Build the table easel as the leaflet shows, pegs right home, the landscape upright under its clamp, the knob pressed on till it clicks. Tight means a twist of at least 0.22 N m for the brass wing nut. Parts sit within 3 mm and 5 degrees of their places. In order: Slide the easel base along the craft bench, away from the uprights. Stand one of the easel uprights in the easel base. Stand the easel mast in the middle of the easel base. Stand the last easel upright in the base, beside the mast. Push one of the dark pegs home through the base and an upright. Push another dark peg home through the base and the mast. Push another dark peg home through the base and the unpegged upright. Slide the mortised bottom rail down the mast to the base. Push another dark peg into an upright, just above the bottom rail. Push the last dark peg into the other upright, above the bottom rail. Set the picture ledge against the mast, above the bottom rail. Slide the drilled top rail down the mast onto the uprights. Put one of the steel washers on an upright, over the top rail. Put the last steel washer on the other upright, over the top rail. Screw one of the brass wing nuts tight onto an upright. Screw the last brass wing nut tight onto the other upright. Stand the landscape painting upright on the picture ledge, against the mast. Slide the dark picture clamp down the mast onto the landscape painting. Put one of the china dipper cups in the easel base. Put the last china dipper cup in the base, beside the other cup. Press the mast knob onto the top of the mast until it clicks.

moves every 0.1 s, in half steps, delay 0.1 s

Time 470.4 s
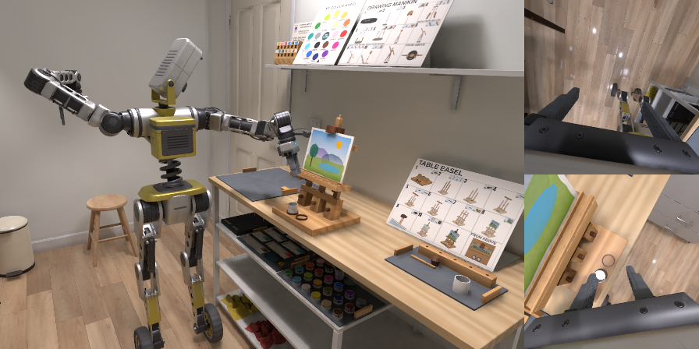C517 R532599578531594484481490402052e502568655 L275574680500600500584500554110e279521608

hold
hold
hold
R500500500500500500500 B498500500
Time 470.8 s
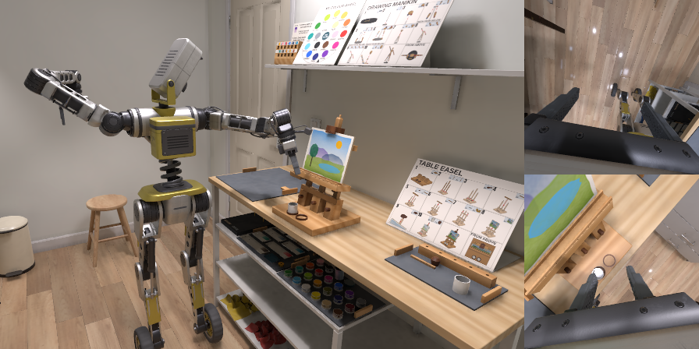C517 R532598579532594487492489401052e501567654 L275574680500600500584500554110e279521608

B495500500
B489500500
R500502497 B483500500
B478500500
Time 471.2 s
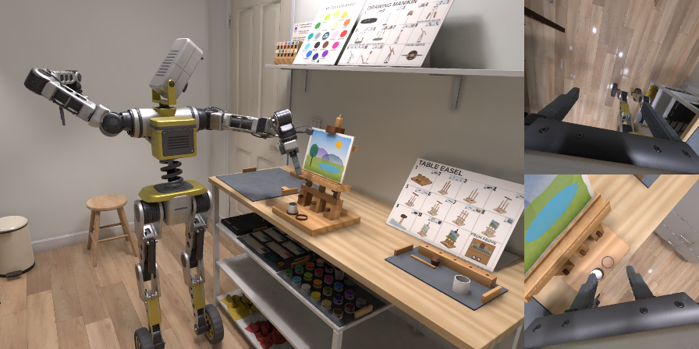C517 R534598575532594487492489401052e504567650 L277574677500600500584500554110e281521604

B473500500
B467500500
B462500500
B458500500
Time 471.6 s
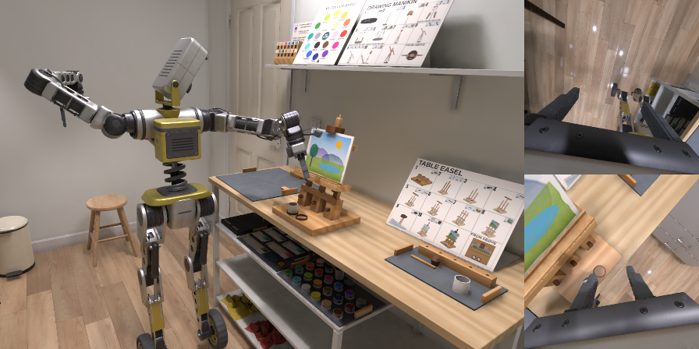C517 R542598563532594487492489401052e511568638 L285574665500600500584500554110e289521593

B453500500
B449500500
B445500500
B442500500
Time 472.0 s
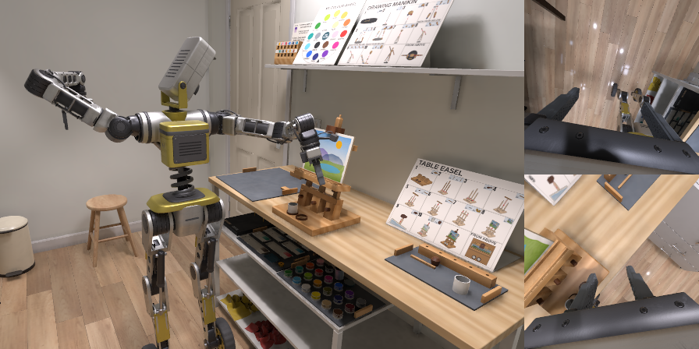C517 R554599545532594487492489401052e523568620 L297574646500600500584500554110e301521574

B438500500
B435500500
B433500500
B431500500
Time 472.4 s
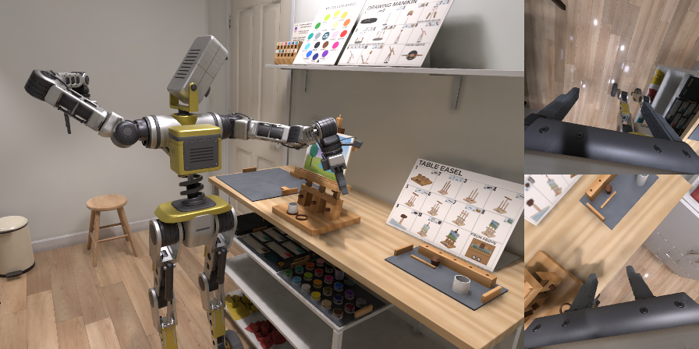C517 R569599521532594487492489401052e538567596 L312574622500600500584500554110e316521550

B429500500
B428500499
B428500499
B427500500
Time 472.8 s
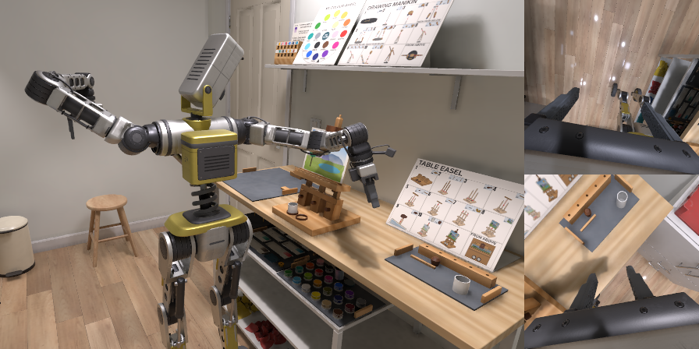C517 R586599493532594487492489401052e555567569 L329574595500600500584500554110e333521523

B427500500
B428500500
B429500500
B430500500
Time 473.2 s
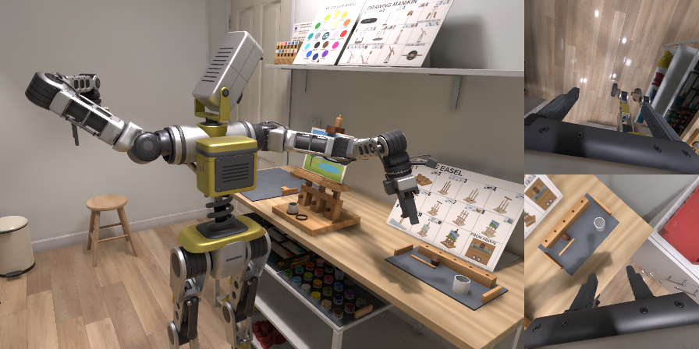C517 R603599467532594487492489401052e573567542 L346574568500600500584500554110e350521496

B432500500
B434500500
B437500500
B440500500
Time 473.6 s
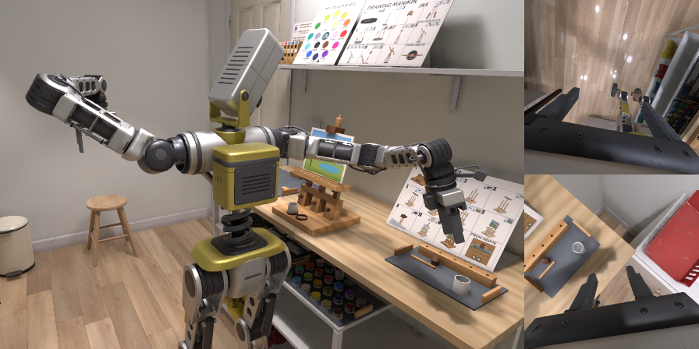C517 R619599442532594487492489401052e588567517 L362574544500600500584500554110e366521472

B443500500
B447500500
B451500500
B456500500
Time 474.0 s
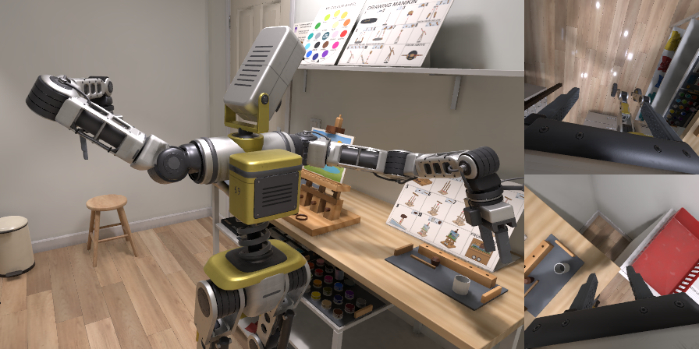C517 R632599422532594487492489401052e601567497 L375574523500600500584500554110e379521452

B461500500
B465500500
B470500500
B475500500
